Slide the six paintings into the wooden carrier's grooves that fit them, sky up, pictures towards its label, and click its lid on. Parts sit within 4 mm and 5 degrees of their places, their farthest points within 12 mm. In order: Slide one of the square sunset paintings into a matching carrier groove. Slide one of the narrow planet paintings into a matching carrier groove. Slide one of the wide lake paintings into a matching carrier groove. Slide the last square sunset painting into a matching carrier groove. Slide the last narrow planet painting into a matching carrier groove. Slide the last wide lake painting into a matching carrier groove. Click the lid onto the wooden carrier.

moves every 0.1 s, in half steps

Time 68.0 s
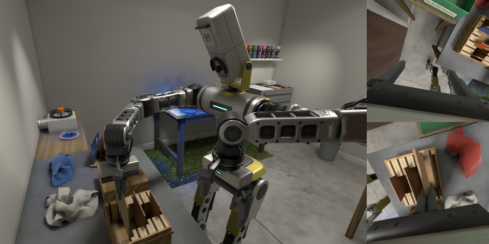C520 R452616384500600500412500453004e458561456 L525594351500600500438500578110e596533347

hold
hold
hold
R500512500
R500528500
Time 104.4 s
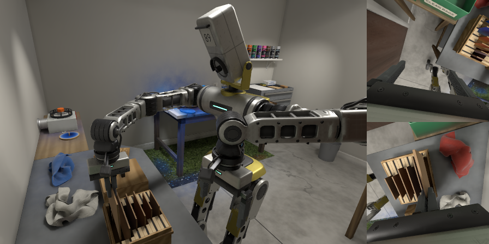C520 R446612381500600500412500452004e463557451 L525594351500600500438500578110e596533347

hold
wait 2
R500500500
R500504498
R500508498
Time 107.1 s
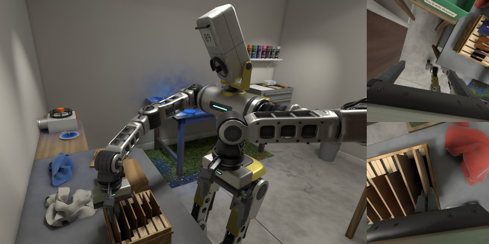C520 R446636381500600500412500452004e467570449 L525594351500600500438500578110e596533347

hold
R500500500500500500511
hold
hold
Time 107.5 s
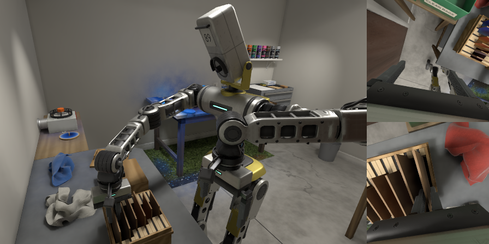C520 R446636381500600500412500452015e467570449 L525594351500600500438500578110e596533347

hold
R500498500
R500488500
R500470500
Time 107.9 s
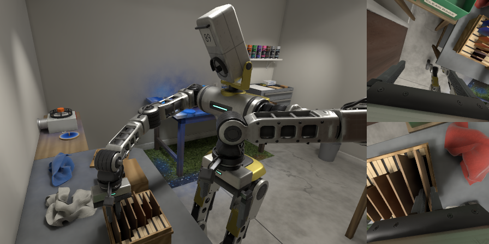C520 R446634381500600500412500452015e466570449 L525594351500600500438500578110e596533347

R498442504
R497424516500500500504
R489432547
R484454581500502500504
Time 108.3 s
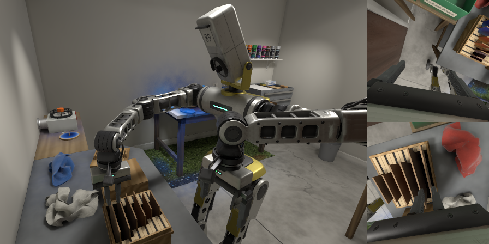C520 R445621387500600500412500452023e458563456 L525594351500600500438500578110e596533347

R478478603
R478494609500502500504
R478502611
R478504613502500498504
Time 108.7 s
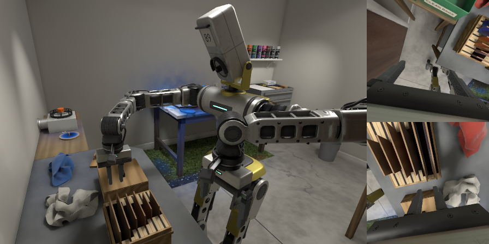C520 R440619410499600499412499453031e445561479 L525594351500600500438500578110e596533347

R478504613
R478504611502500498504
R478502611
R478502611500500498505
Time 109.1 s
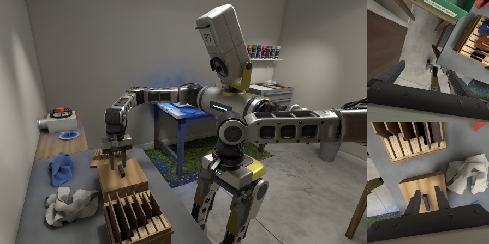C520 R436619434500600500412500453040e441562503 L525594351500600500438500578110e596533347

R476508609500502500500
R478516605
R483540585
R487558559
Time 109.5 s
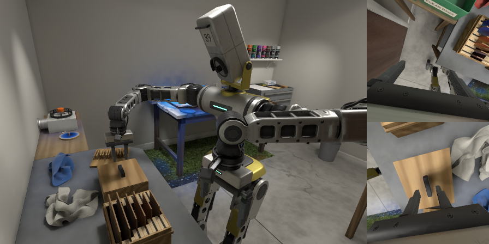C520 R432625454499600500411499454040e443563523 L525594351500600500438500578110e596533347

R492556532
R497540512e502504504
R500520502
hold
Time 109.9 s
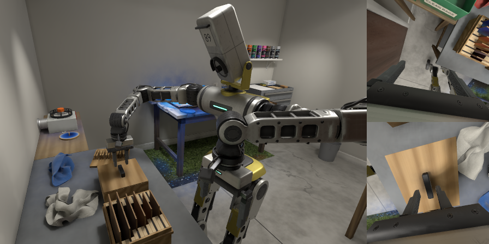C520 R431632456500600500411500454040e444564526 L525594351500600500438500578110e596533347

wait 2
R500508500
R498518500
R498532500
R498540500
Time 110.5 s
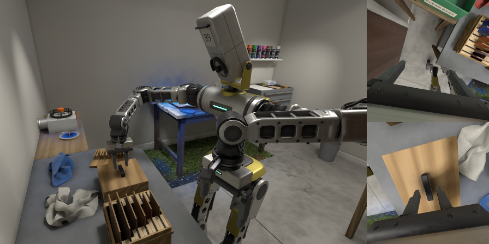C520 R431635456500600500411500454040e444566526 L525594351500600500438500578110e596533347

R500540502
R500532502
R500522500
R500512498
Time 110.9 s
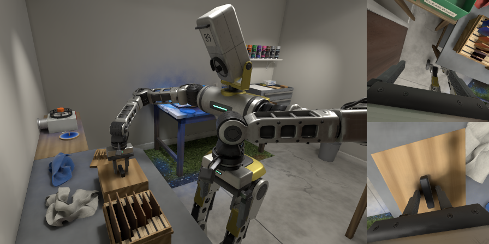C520 R431642456500600500411500454040e444568525 L525594351500600500438500578110e596533347

hold
R500502500
R500500500500500500460
hold
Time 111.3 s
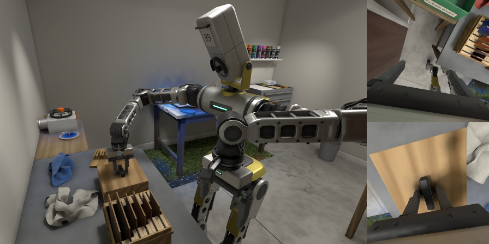C520 R431643456500600500411500454036e444568524 L525594351500600500438500578110e596533347

hold
hold
hold
hold
R500488500
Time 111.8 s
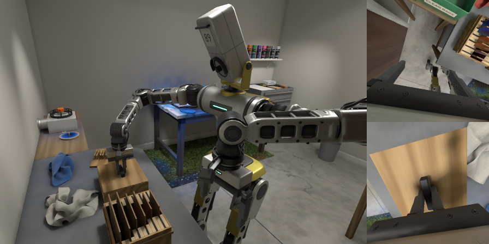C520 R431643456500600500411500454018e444568524 L525594351500600500438500578110e596533347

R500472500
R500444500
R500420500
R500404500
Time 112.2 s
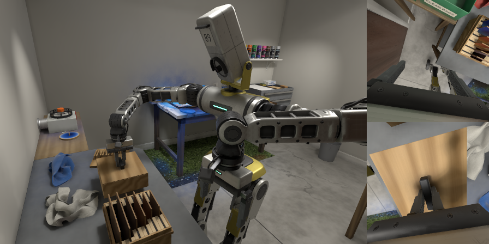C520 R431633456500600500411500454018e444565526 L525594351500600500438500578110e596533347

R500396498
R505396488
R511402475
R523418451e486468455 Le502500500
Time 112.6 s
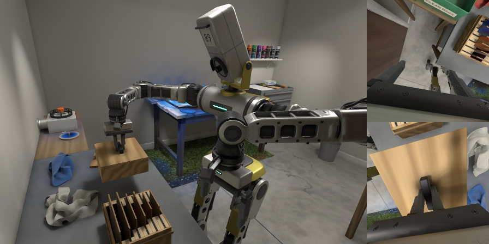C520 R432609453500600500411500454018e444559525 L525594351500600500438500578110e596533347

R532436430e486468435
R541460416500498500500
R543482408
R545494404
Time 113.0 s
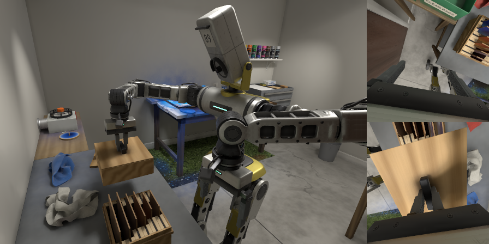C520 R439602437500600500412500453018e441554509 L525594351500600500438500578110e596533347

R545498404
R545500404
R545500404
R545500404500498500500
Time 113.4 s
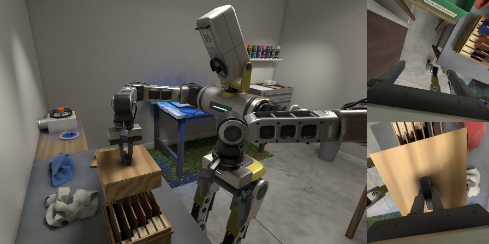C520 R450602414500600500412500453018e442553488 L525594351500600500438500578110e596533347

R543498404
R543498404
R541502408498500500500
R532522426498500498500
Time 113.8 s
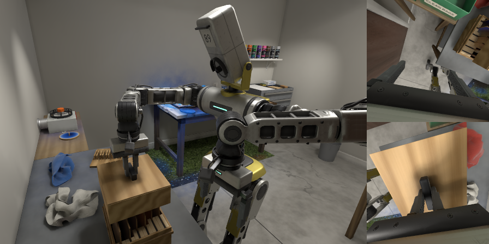C520 R459603394500600500412501453018e450553467 L525594351500600500438500578110e596533347

R521542449498500496500
R507554474496500494500
R498554494496500494500
R494544502498500496500
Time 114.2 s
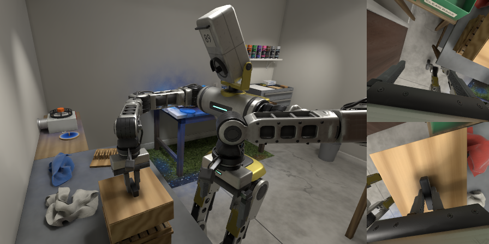C520 R461614389504600499412503453018e454559462 L525594351500600500438500578110e596533347

R496530502498500498500
R498516502
hold
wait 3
R500502500
